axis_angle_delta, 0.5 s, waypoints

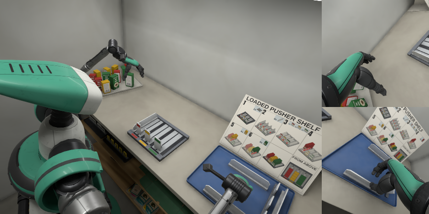R 566 -397 87, 0 -1 -100, 95 33 0, 24, tips 15 27 124, 24 66 125, 6 67 125, -10 40 66, -22 39 60. L 481 377 228, 0 0 -100, -100 0 0, 96, tips 15 12 123, 21 -106 124, 4 -106 125, -13 -107 122, -28 -104 102. Base. Camera 120 -581 772, 41 69 -60, 88 -47 6

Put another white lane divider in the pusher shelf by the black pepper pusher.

right position: -0.7 -0.1 -2.8; rotation: 0.33 0.13 -0.94 0.6; gripper: 2.4; thumb: 0.0 0.0 0.0; index: 0.0 0.0 0.0; middle: 0.0 0.0 0.0; ring: 0.0 0.0 0.0; little: 0.0 0.0 0.0
left position: 0.0 0.0 0.0
base: 0.0 0.0 0.0
